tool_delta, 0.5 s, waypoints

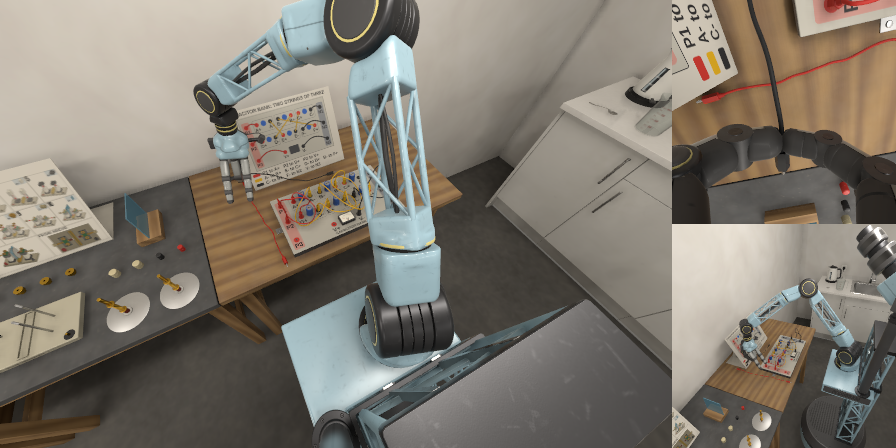R -330 634 633, -6 100 -7, 20 -5 -98, 0, tips 0 -13 159, 30 126 156, 0 7 161, -30 126 155. Base. Camera 790, 0 83 56, 100 0 0

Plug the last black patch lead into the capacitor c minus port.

R572474331502499528500t500507496i500503497m500488493r500500501 B500500500
